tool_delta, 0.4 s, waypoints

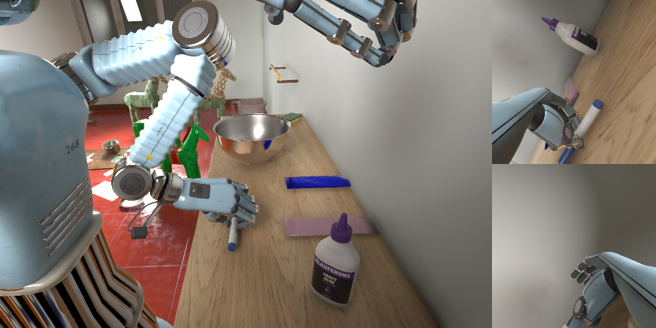R 90 2 323, 36 63 69, 82 14 -55, 108, tips 16 23 126, 25 155 127, 7 155 127, -11 156 122, -28 156 103. L -45 406 468, 8 91 41, -100 7 2, 12, tips 16 -77 126, 25 -106 127, 6 -105 127, -11 -100 123, -28 -103 106. Camera 426, -2 48 88, 100 4 0

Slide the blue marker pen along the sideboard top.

R500500500500500500500 L466475519501500500488t501496499i499504499m500502500r500500500l500500500
